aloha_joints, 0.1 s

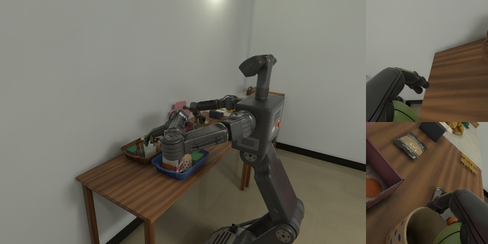R joints 74 30 -88 43 49 -87 110, 610 -417 94, 0 -1 -100, -2 -100 1, 76, tips 16 1 125, 24 94 127, 6 89 125, -10 40 58, -21 40 53. L joints 75 62 -77 128 39 -95 92, 470 283 245, 14 4 -99, -85 -51 -15, 88, tips 15 5 125, 24 -99 126, 6 -98 126, -10 -40 66, -21 -39 59. Torso joints 464. Base. Camera -289 1166 830, 52 -78 -36, -83 -56 2
[1.307, 1.086, -1.338, 2.239, 0.676, -1.665, 1.614, 0.91, 0.015, 0.005, 0.125, 0.024, -0.099, 0.126, 0.006, -0.098, 0.126, -0.010, -0.040, 0.066, -0.021, -0.039, 0.059, 1.291, 0.516, -1.535, 0.746, 0.853, -1.525, 1.924, 0.79, 0.016, 0.001, 0.125, 0.024, 0.094, 0.127, 0.006, 0.089, 0.125, -0.010, 0.040, 0.058, -0.021, 0.040, 0.053, 0.464, 0.000, 0.000, 0.000]

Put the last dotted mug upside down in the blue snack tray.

[1.368, 1.077, -1.284, 2.175, 0.889, -1.594, 1.655, 0.94, 0.015, 0.006, 0.125, 0.024, -0.099, 0.126, 0.006, -0.099, 0.125, -0.010, -0.040, 0.066, -0.021, -0.039, 0.059, 1.339, 0.554, -1.540, 0.823, 0.868, -1.586, 1.926, 0.63, 0.016, 0.021, 0.126, 0.023, 0.091, 0.128, 0.006, 0.073, 0.123, -0.010, 0.040, 0.058, -0.021, 0.040, 0.052, 0.463, 0.000, 0.000, 0.000]
